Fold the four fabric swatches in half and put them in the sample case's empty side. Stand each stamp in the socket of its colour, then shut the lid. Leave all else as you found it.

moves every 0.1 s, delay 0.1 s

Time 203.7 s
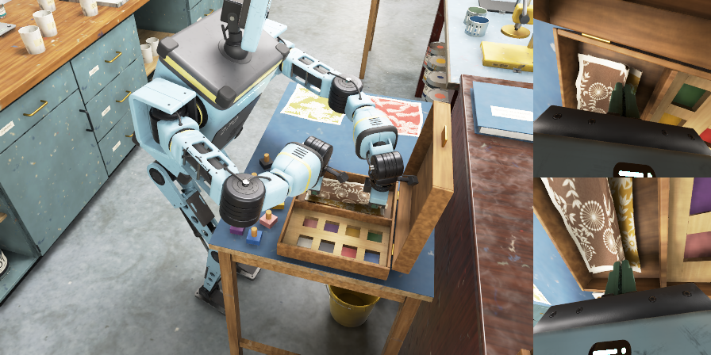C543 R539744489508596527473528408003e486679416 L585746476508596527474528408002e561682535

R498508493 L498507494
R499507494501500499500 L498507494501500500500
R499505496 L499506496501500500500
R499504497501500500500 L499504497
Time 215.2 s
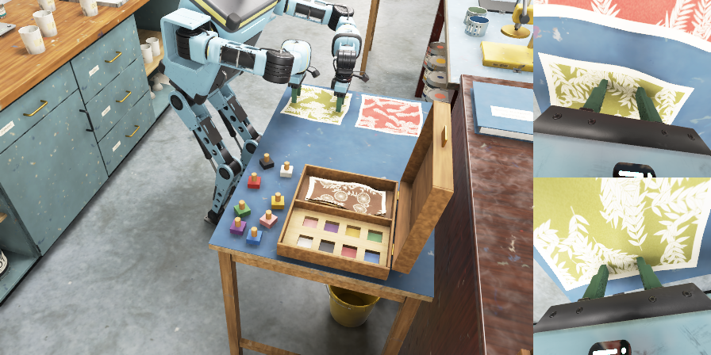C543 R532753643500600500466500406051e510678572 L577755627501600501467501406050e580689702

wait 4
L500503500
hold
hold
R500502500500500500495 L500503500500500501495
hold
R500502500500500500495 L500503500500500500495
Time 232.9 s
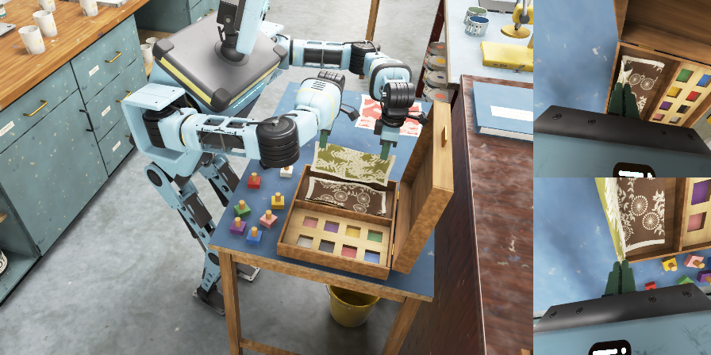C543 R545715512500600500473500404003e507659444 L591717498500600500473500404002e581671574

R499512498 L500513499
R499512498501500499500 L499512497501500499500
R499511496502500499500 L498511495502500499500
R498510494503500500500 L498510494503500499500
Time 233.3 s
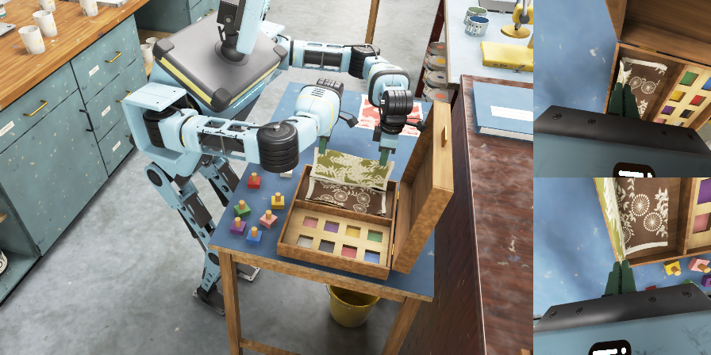C543 R545721511501600501473501404003e507662443 L590722497501600501473501404002e581673573

R498509493503500500500 L498509493503500499500
R498509492503500499500 L498509492502500499500
R497508492503500499500 L498508492502500499500
R497507491503500499500 L497507491503500499500
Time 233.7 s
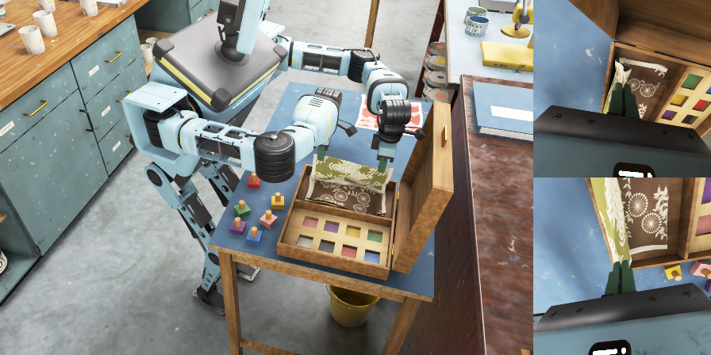C543 R543725507501600506473507404003e504666437 L590727494502600505473506404002e579675567

R497507491502500499500 L497507491503500499500
R497508491503500499500 L497508491503500499500
R498508492503500499500 L498508492503500499500
R498508491503500499500 L497508491503500499500
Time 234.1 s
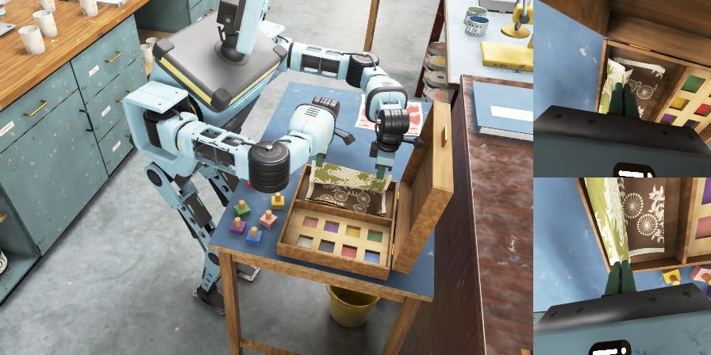C543 R542728504503599510473510404003e502668433 L588730490503599510473510404002e578676562

R498507491503500499500 L497508491503500499500
R497508492503500499500 L497508492503500499500
R497508492503500499500 L498507492503500499500
R498508492503500499500 L498508492503500499500
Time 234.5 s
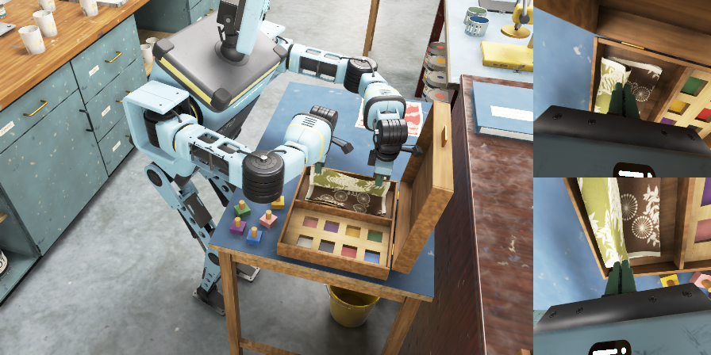C543 R541732500504599514473515405003e498672428 L587733487504599514473515405002e576677556

R498508492503500499500 L497508492503500499500
R497508492504500500500 L497508492503500499500
R497508492504500499500 L498508492503500499500
R498508492503500499500 L497509492503500499500
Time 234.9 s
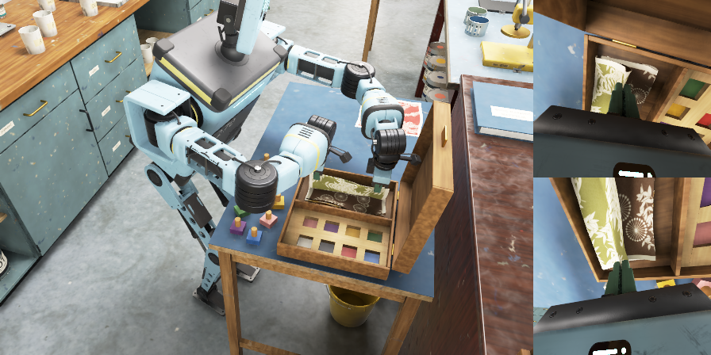C543 R540735496505598519473520406003e494675423 L586737483506598519473520406002e573678550

R498508492503500499500 L497508491503500499500
R498507492503500499500 L498508491504500499500
R497508492503500499500 L498508492504500499500
R497508492503500499500 L497508492503500499500
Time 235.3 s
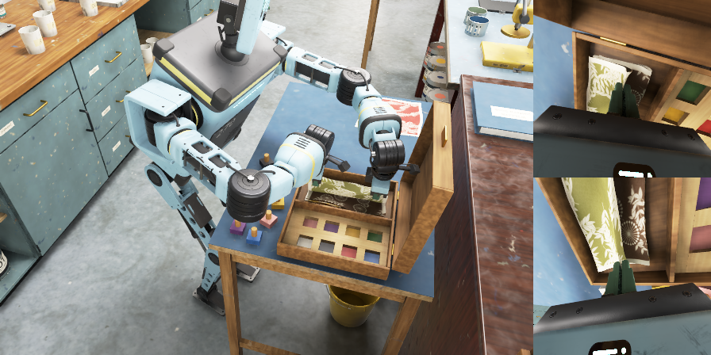C543 R540738493507597524473525407003e490678419 L585740479507597524473525407002e569679542

R498508492503500499500 L498508492503500499500
R498508492504500499500 L498509492503500499500
R498509492e490503492 L497509492502500499500
R498508492502500499500 L497509492502500499500
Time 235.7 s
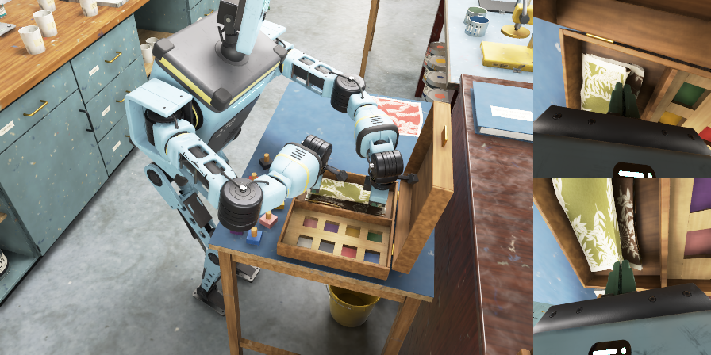C543 R538742489508595529474530408003e485682416 L585744476508595529474530408002e563681535

R498507493 L498508494
R498507495502500500500 L498507495501500500500
R499506496 L499505496501500500500
R499504497501500500500 L499504497
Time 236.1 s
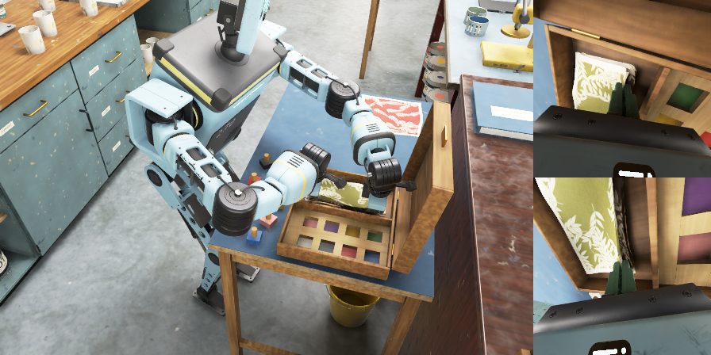C543 R538745487509595531474532409003e482683413 L584747473509595531474532409002e559683530

L499502498
hold
hold
R500500500500500500514 L500500500501500500514
hold
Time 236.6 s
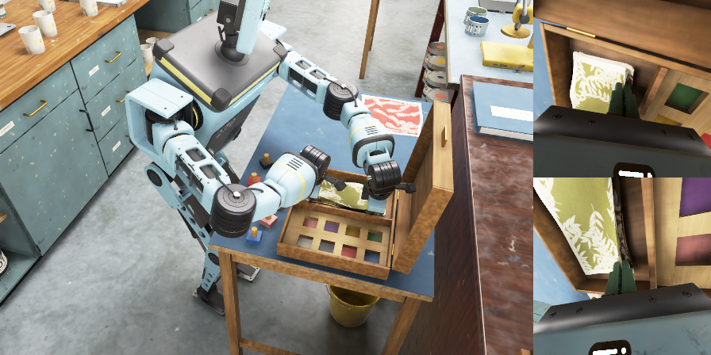C543 R537746486509595531474533409003e481684413 L583748473509595531474532409002e557684529

hold
L500500500
hold
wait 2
R500497499 L500497499
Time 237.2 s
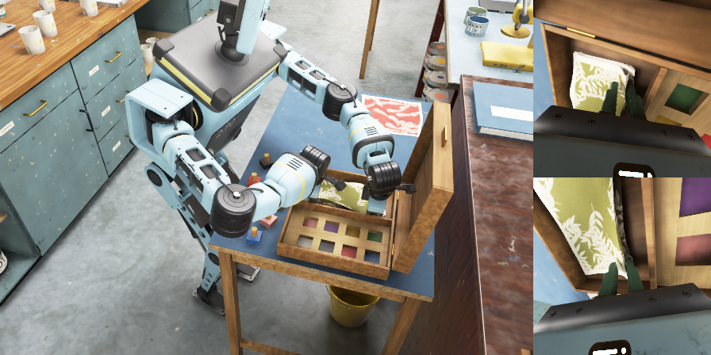C543 R537746486509595531474533409017e481684413 L583748473509594532474533409016e556684528

R500494498 L500494498
R500491497 L499491497
R499489496 L498489497
R498486496 L499486496
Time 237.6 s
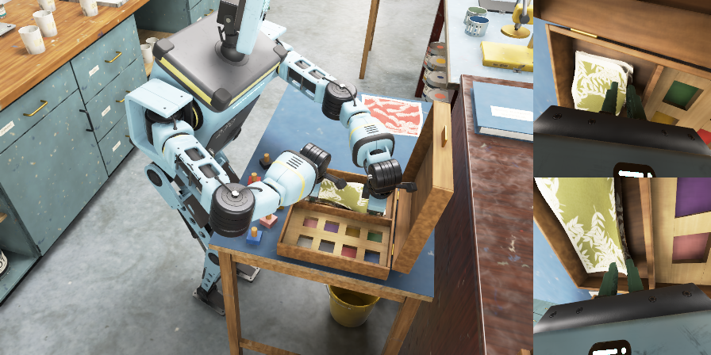C543 R537743485509595531474533409017e481683412 L583745472509594532474533409016e556682527

R498484496 L499484495
R499482496 L499482496
R499482497 L499482498499501500500
R500483500497502501500 L500483500497502501500
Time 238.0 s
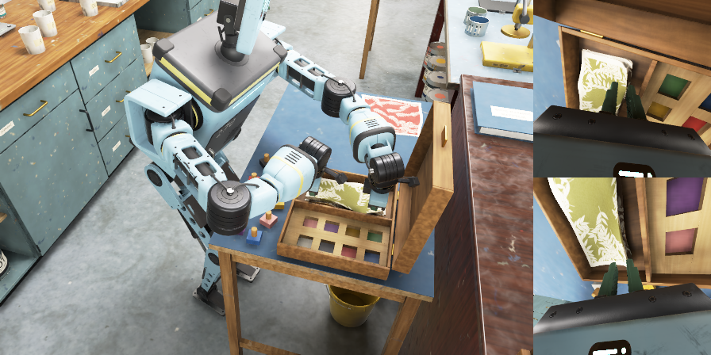C543 R537736483509595531474533409017e479679411 L583738470509595531474533409016e554679526

R501485503494504502500 L500485502495504502500
R502488508493505503500 L501486505494505503500
R502489512493505503500 L501488509494505503500
R503491517494504503500 L501491513494504503500
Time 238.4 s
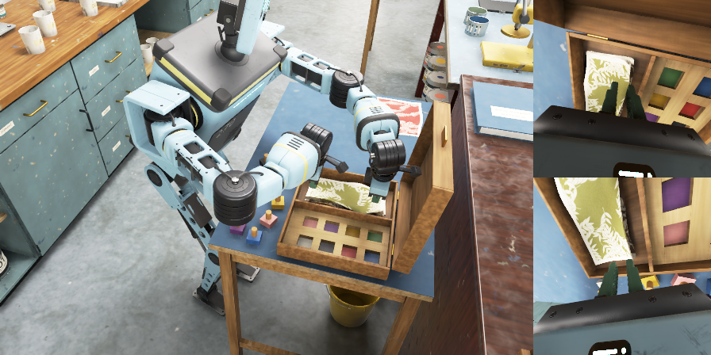C543 R537730486507597523468524409017e483674413 L583731471508597524468525409016e561675532

R504493521494504503500 L502493516494504502500
R505495526493505503500e527486526 L503495520493505503500
R505497531493505502500e528486530 L503496523493505503500
R506499537493505502500 L502498528494505503500
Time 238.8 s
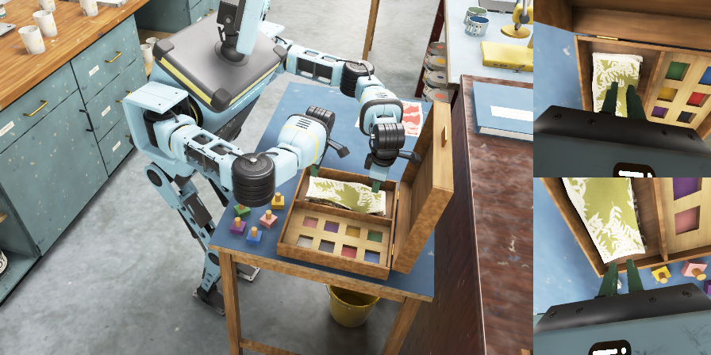C543 R539727495505599513460514409017e493668422 L583729479505599513460514409016e571674546

R506501540493504503500 L502500530494504503500
R507502541494504503500 L503502531495504503500
R507503538495504502500 L503503529496504502500
R505503530497503501500 L502503522496503501500
